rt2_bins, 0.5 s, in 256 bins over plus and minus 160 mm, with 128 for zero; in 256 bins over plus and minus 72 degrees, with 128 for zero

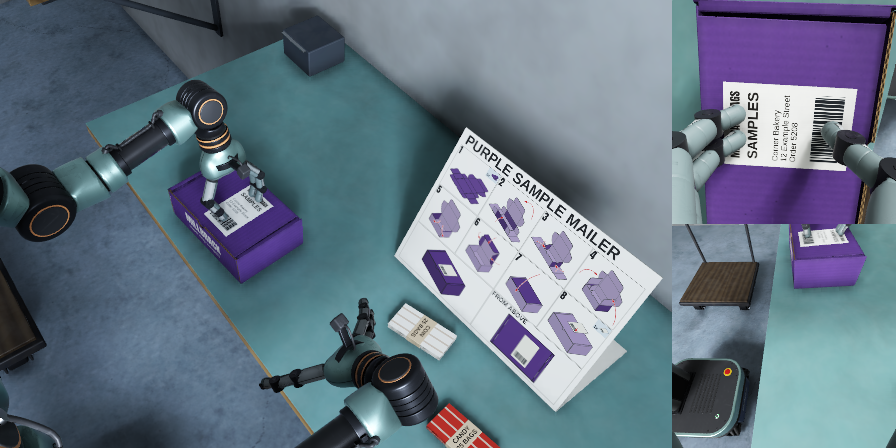R 521 -143 157, -4 83 -56, 100 6 1, 126, tips 0 -102 126, 12 101 130, -12 102 129. L 606 230 94, 7 -20 -98, -100 -6 -6, 62, tips 0 40 146, 12 -39 147, -12 -39 146. Base. Camera 198 -635 1150, 38 51 -77, 80 -60 0

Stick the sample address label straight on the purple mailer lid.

0 129 128 128 128 128 128 0 128 128 128 128 128 128 128 128 128 128 128 147 128 127 128 129 128 128 128 128 128 128 128 128 128 128 128 128
